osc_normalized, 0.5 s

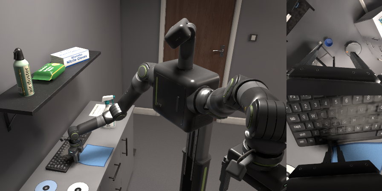R 473 -458 813, 1 0 -100, -72 -69 0, 15. L 471 643 1478, 0 0 -100, 0 -100 0, 110. Camera 872 831 1920, -51 -73 -45, -82 57 2

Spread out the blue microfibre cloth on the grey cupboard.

[-0.024, -0.023, -0.001, -0.001, 0.011, 0.001, 0.99, 0.002, -0.001, -0.001, 0.000, 0.000, 0.000, -1.00]
